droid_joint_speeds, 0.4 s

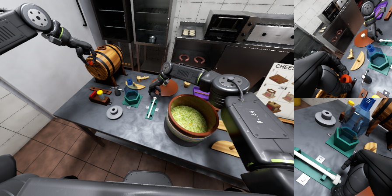R joints 87 12 -105 51 125 -63 -42, 586 -22 59, -26 -13 -96, 24 95 -20, 29, tips 13 10 105, 13 67 105, 5 36 63, -8 34 56, -18 33 50. L joints 121 62 -107 87 114 -65 -16, 563 305 303, 0 0 -100, -77 63 0, 16, tips 13 -22 105, 20 -50 106, 6 -52 106, -9 -36 47, -18 -36 43. Torso joints 700. Base. Head 3 49. Camera 133 6 547, 66 4 -75, 6 -100 0

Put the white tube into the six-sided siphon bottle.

[-0.12, -0.06, 0.03, -0.14, -0.03, 0.01, -0.09, 0.77, 0.000, 0.012, 0.000, 0.000, -0.016, 0.000, 0.000, 0.000, 0.000, 0.000, 0.000, 0.000, 0.000, 0.000, 0.000, 0.00, 0.00, 0.00, 0.00, 0.00, 0.00, 0.00, 0.99, 0.000, 0.000, 0.000, 0.000, 0.000, 0.000, 0.000, 0.000, 0.000, 0.000, 0.000, 0.000, 0.000, 0.000, 0.000, 0.000, 0.000, 0.000, 0.000, 0.00, 0.00]
